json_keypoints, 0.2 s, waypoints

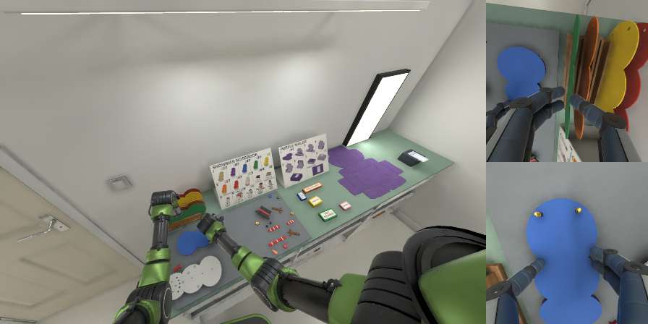R 564 70 895, 0 0 -100, -98 -19 0, 68, tips 0 -42 145, 12 42 146, -12 44 147. L 664 217 1012, 6 -8 -100, 98 21 4, 7, tips 0 13 146, 12 -12 146, -12 -11 146. Base. Camera 116 -17 1819, 72 -16 -68, -21 -98 0
{"right": {"points": [564.1, 69.7, 1015.2, 607.0, 78.5, 895.2, 521.0, 61.9, 895.2], "thumb": [0.0, -41.5, 145.1], "index": [11.5, 42.1, 146.5], "middle": [-11.5, 44.3, 146.8]}, "left": {"points": [657.2, 226.1, 1131.1, 677.5, 219.7, 1012.3, 651.4, 214.0, 1011.1], "thumb": [0.0, 12.6, 145.7], "index": [11.5, -11.7, 146.2], "middle": [-11.5, -10.8, 146.4]}, "base": [0.0, 0.0, 0.000]}

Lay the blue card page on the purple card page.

{"right": {"points": [563.6, 69.8, 1011.7, 599.7, 77.4, 891.7, 527.7, 63.4, 891.6], "thumb": [0.0, -37.5, 145.1], "index": [11.5, 39.1, 146.5], "middle": [-11.5, 39.3, 146.8]}, "left": {"points": [669.0, 228.8, 1109.2, 686.2, 221.8, 989.9, 660.1, 216.2, 989.5], "thumb": [0.0, 12.1, 145.0], "index": [11.5, -11.3, 146.4], "middle": [-11.5, -11.1, 146.5]}, "base": [0.4, 0.6, 0.000]}
